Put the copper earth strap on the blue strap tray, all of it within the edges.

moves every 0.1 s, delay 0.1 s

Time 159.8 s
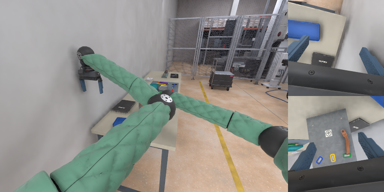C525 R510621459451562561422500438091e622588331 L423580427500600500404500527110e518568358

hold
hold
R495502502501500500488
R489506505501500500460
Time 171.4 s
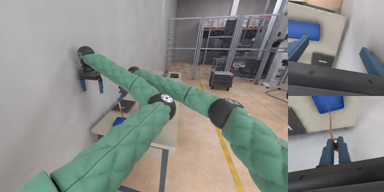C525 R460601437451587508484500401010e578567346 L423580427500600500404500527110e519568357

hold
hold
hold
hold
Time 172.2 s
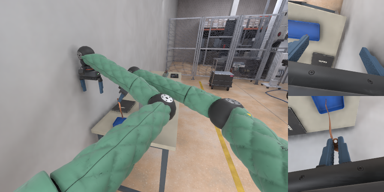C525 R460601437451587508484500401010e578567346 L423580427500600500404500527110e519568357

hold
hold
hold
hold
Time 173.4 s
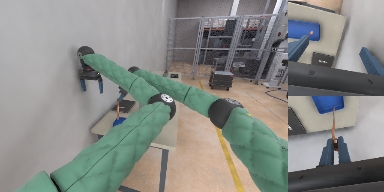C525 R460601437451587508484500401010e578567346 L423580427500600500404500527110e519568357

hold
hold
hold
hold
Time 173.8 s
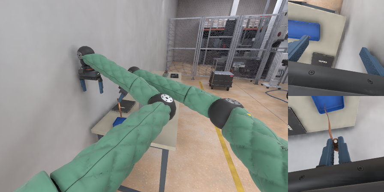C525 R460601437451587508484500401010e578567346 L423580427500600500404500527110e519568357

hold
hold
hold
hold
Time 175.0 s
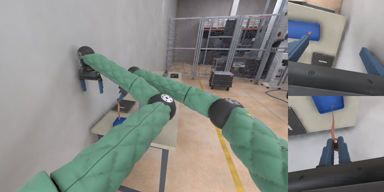C525 R460601437451587508484500401010e578567346 L423580427500600500404500527110e519568357

hold
hold
hold
hold
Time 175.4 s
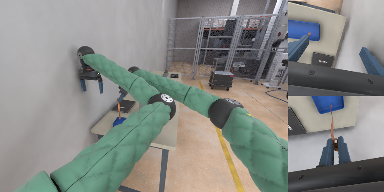C525 R460601437451587508484500401010e578567346 L423580427500600500404500527110e519568357

hold
hold
hold
hold
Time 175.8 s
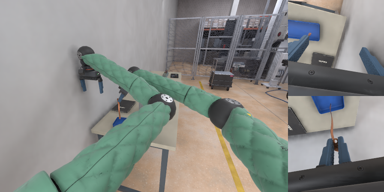C525 R460601437451587508484500401010e578567346 L423580427500600500404500527110e519568357

hold
R501505497
R501513495
R501522494
R502526493
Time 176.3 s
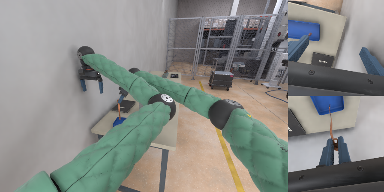C525 R460603437451587508484500401010e579569346 L423580427500600500404500527110e519568358

R510528493499500495500e497513500
R519527493498500489500e495500501
R528527493497500484500
R533529493497500481500
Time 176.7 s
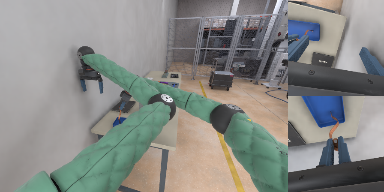C525 R463615435457590507484500401010e581572345 L423580427500600500404500527110e519568357

R535529493497500481500
R535529493496500481500
R536529493496500480500e487497502
R536528493497500480500
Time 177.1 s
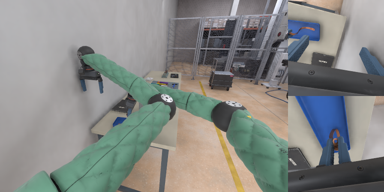C525 R477628433481598503484500401010e581570345 L423580427500600500404500527110e519568358

R535527493497500480500
R533526494497500481500
R529523494497500483500
R523517496498500487500
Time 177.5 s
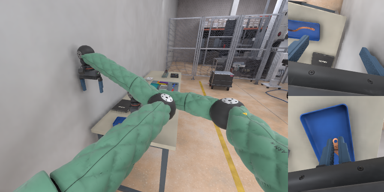C525 R491639430509600498484500401010e579567346 L423579427500600500404500527110e519567358

R515510496498500490500
R510506497499500493500
R505502498500500496500
hold
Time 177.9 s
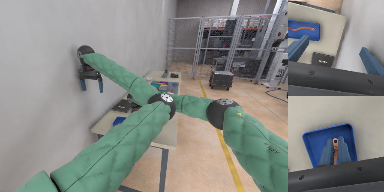C525 R498645429525597496484500401010e576568346 L423579427500600500404500527110e519568358

hold
hold
hold
hold
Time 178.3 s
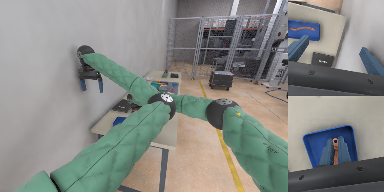C525 R498646430525597496484500401010e576568346 L423579427500600500404500527110e519568358

R501499499500500500526
hold
hold
R500498498
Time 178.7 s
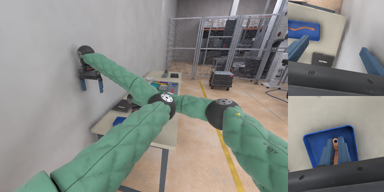C525 R499646430525597496484500401029e575568346 L423579427500600500404500527110e519568358

hold
hold
R501494499e491502501
R501487499e493497502
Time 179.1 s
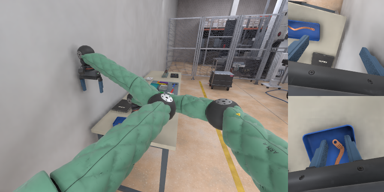C525 R498646430525597496484500401036e575568346 L423579427500600500404500527110e519568358

R501473499e493490501
R501459498
R501446499
R500446498
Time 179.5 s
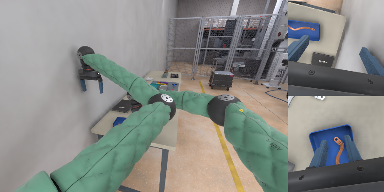C525 R499637430525597496484500401036e576562345 L423580427500600500404500527110e519568357

R500453498e493482499
R500466498e491487500
R501480499
R500491499
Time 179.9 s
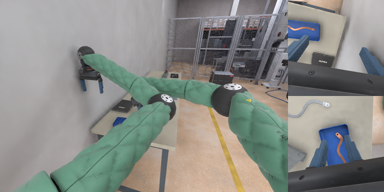C525 R498617430525597496484500401036e577551345 L423580427500600500404500527110e519568358

hold
hold
R501498498
hold
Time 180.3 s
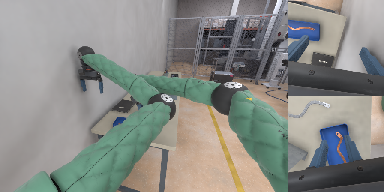C525 R498617430525597496484500401036e577551345 L423580427500600500404500527110e519568357

hold
R501498498
hold
hold
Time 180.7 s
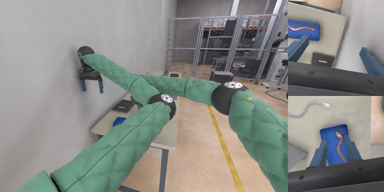C525 R498616429525597496484500401036e577551345 L423580427500600500404500527110e519568357

R501498499
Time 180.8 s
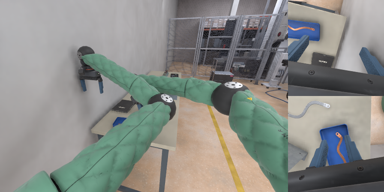C525 R499616429525597496484500401036e577551345 L423580427500600500404500527110e519568358

hold
hold
hold
hold
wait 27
done
